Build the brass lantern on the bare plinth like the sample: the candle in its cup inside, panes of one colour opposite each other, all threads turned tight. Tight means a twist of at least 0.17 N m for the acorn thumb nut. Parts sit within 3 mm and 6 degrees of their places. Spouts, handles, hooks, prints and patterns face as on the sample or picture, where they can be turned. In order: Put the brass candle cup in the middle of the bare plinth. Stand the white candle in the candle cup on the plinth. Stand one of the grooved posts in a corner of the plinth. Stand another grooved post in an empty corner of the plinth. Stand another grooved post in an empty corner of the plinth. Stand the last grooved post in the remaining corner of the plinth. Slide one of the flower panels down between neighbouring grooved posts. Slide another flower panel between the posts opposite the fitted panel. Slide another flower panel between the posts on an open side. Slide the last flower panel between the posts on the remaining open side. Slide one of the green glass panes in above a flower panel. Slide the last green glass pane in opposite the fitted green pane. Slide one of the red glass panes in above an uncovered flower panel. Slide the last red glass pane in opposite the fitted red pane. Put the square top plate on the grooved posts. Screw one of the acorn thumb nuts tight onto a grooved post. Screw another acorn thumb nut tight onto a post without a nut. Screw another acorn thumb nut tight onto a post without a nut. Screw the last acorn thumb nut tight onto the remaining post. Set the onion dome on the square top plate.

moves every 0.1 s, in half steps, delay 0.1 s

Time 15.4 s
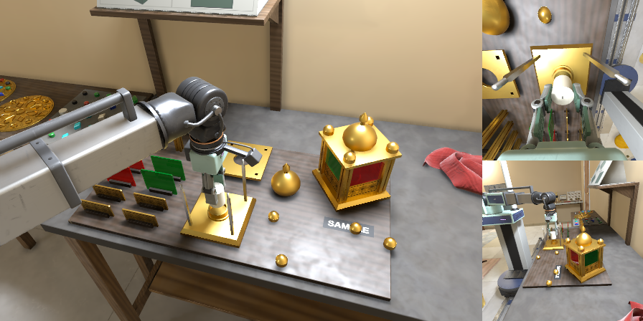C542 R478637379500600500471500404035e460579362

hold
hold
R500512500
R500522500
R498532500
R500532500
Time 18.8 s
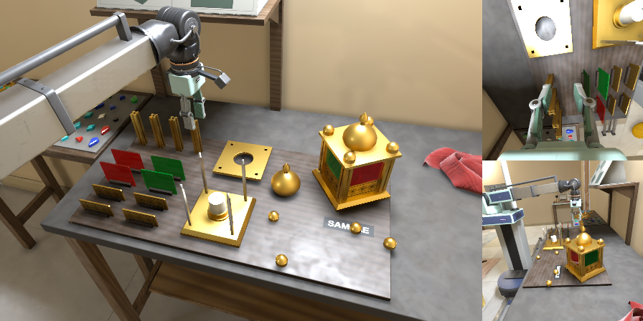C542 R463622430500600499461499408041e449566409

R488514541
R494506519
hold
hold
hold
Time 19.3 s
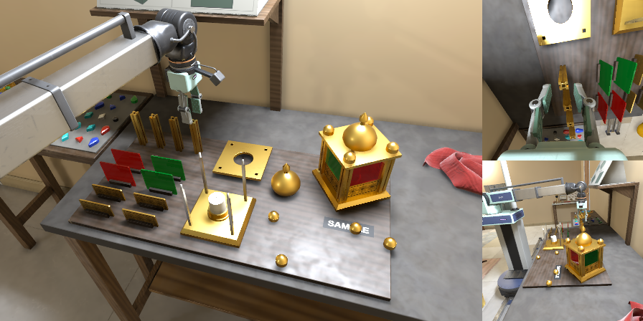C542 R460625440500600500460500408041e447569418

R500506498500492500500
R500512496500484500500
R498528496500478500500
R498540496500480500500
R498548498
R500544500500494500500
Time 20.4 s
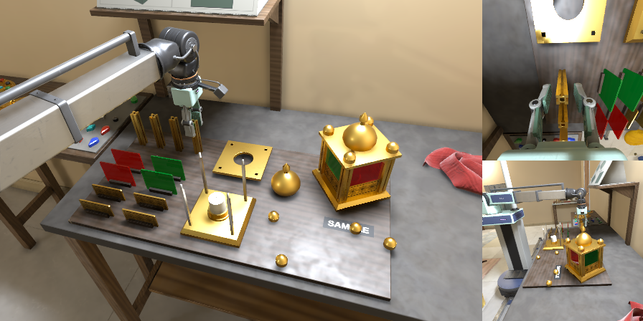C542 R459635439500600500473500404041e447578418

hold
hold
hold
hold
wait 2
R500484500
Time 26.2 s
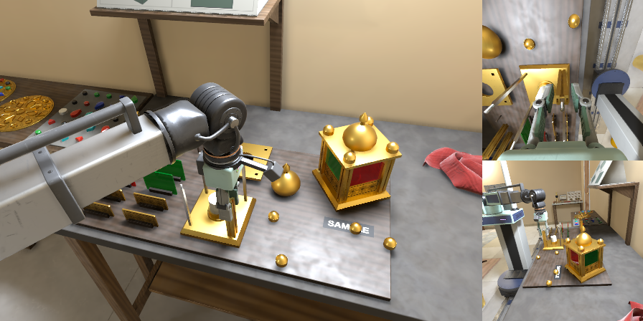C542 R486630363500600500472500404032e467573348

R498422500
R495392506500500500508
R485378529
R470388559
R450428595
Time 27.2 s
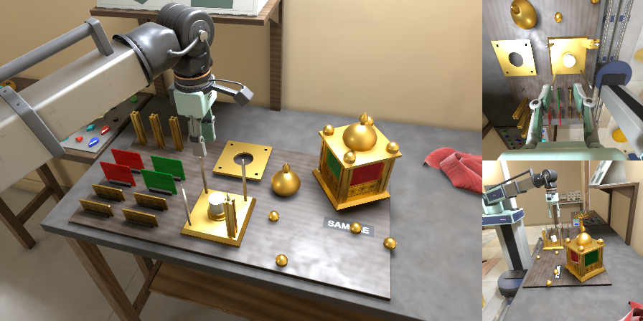C542 R472608391500600500472500404040e454555376

R430546638
R430546638
R430546638
R430546636
R430544632
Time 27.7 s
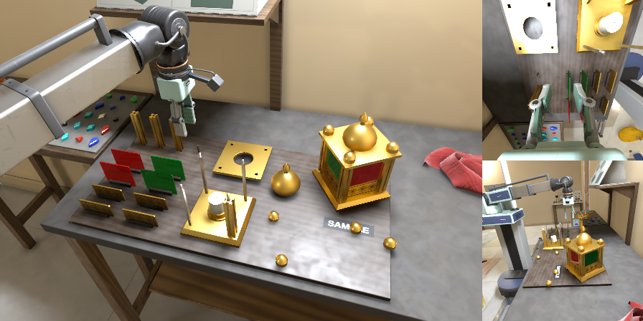C542 R457618421500600500472500404040e442564403

R435540624
R448532599
R463522569
R480512536
hold
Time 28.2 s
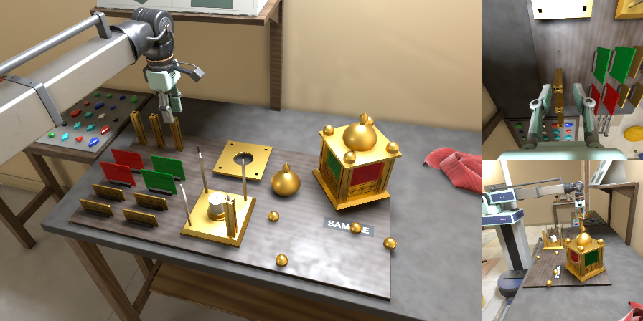C542 R446625442500600500472500404040e435569419

hold
hold
R500518500
R500538500
R500554500500502500500
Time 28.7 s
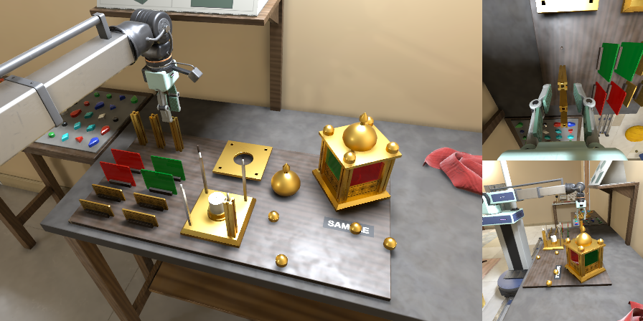C542 R445628444500600500472500404040e434571421

R502554500
R502538500
hold
hold
R500500500500500500460
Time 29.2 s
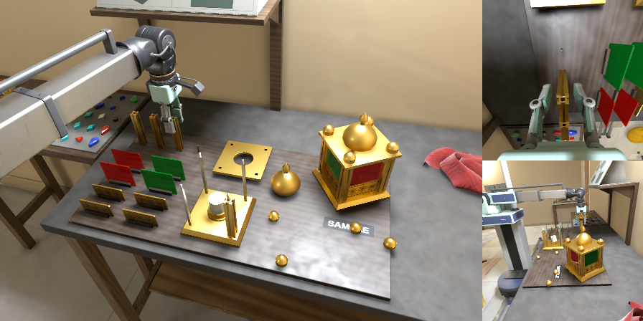C542 R445635444500600500471500404040e434578421

hold
hold
hold
hold
hold
hold
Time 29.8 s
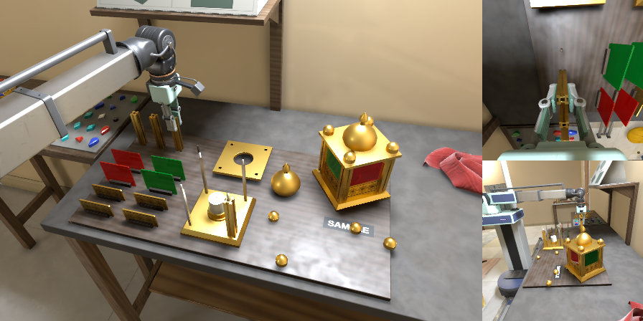C542 R445635444500600500471500404018e434578421

hold
R500486500
R500466500
R500434500
R500412496
R514408483
R530416465
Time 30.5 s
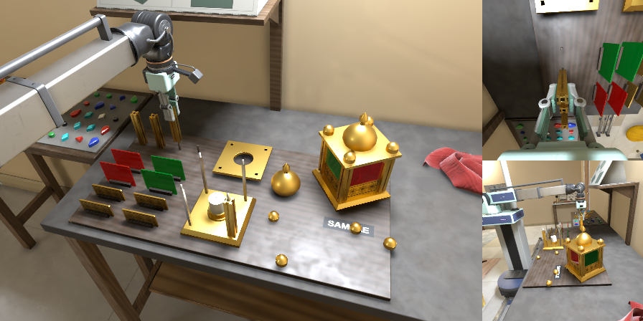C542 R446623443500600500471500404018e434567421

R555430437
R573440413
R587446398
R591448393
R593450393
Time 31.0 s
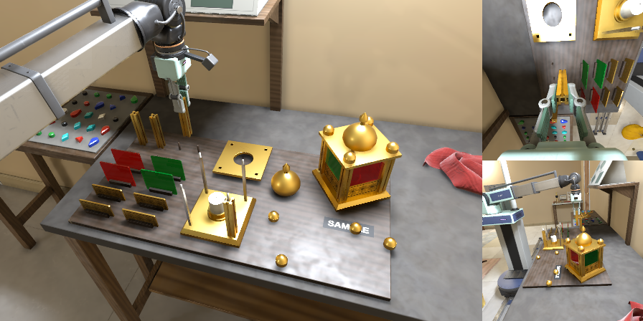C542 R459611428500600500471500404018e444557409

R593448393
R591450393
R591450393
R591448393
R591450395
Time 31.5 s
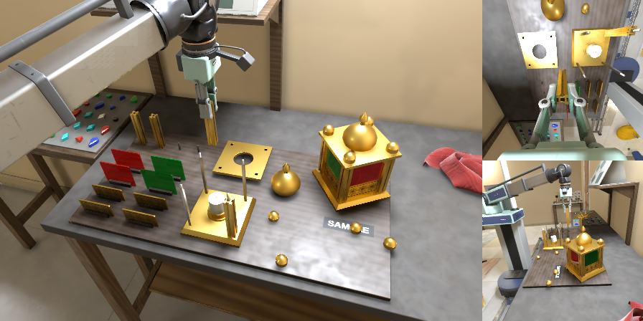C542 R480599403500600500471500404018e464546384

R582456406
R568464421
R546484446
R525502470
hold
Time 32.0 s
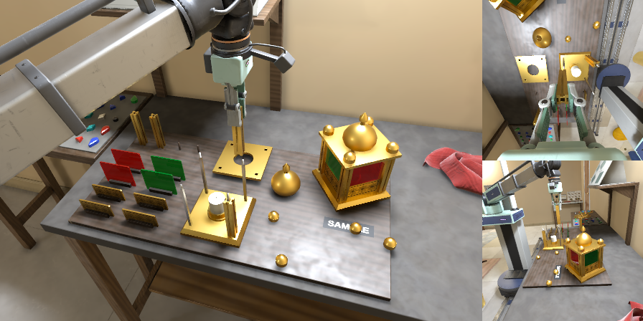C542 R493593388500600500471500404018e475541371

R502506498
hold
hold
R502510500
R502522500
R502532500
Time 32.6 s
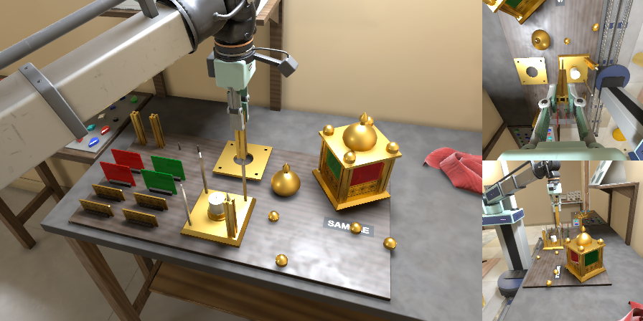C542 R494595387500600500471500404018e476543371

R500538500
R500544500
R500554500
R500578500
R500600500
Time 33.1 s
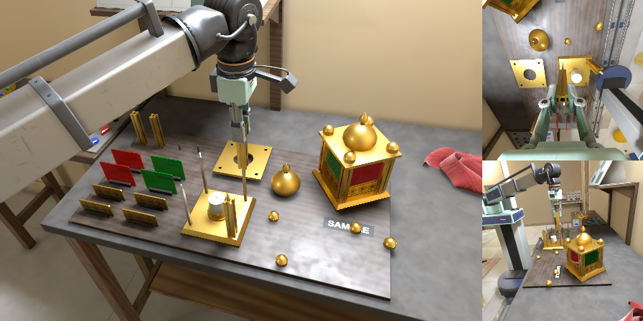C542 R494603387500600500471500404018e476550371

R500614500
R500614500
R500592500
R500564500
R500534500
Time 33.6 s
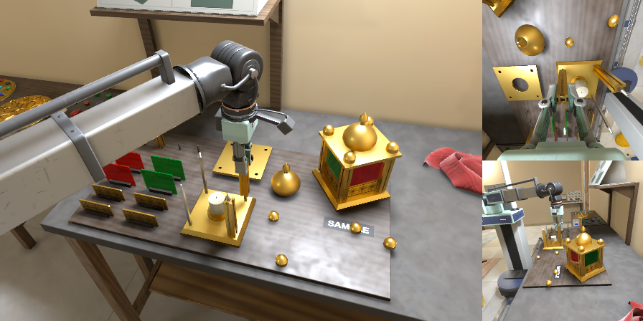C542 R494627387500600500471500404018e475572371

hold
hold
hold
R500502500500498500514
hold
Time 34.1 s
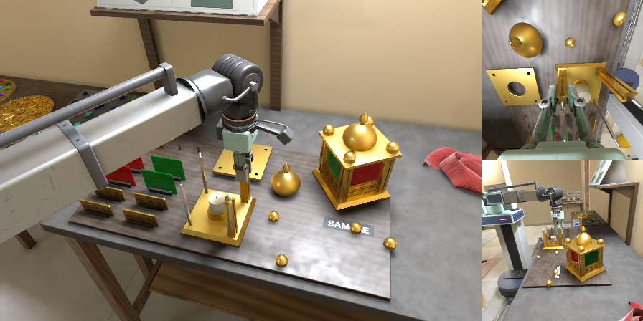C542 R494630387500600500471500404019e475573371

hold
R500500500
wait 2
R500484500
R500462500
R500424500
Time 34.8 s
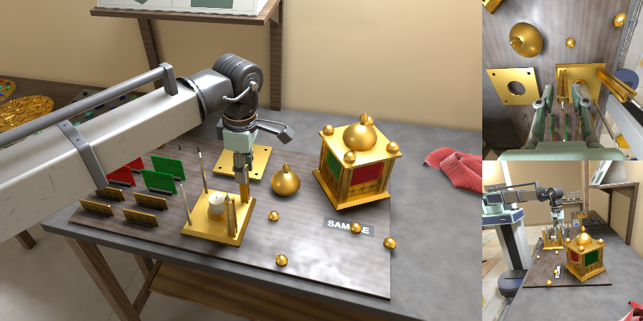C542 R494629387500600500472500404032e475573371

R496394504500500500508
R478380520
R456386542
R426424571
R404468591
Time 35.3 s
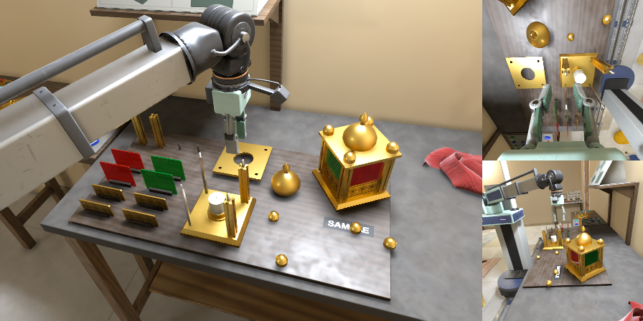C542 R488606393500600500472500404040e470552376

R393510604
R389532605
R391542605
R391546603
R391546603
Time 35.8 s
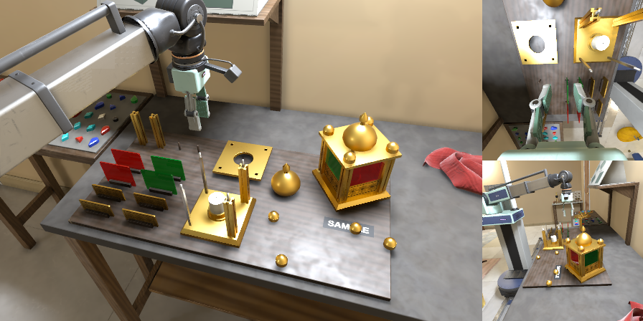C542 R465611415500600500472500404040e450557395

R391546603
R391546605
R391546603
R395544600
R402540592
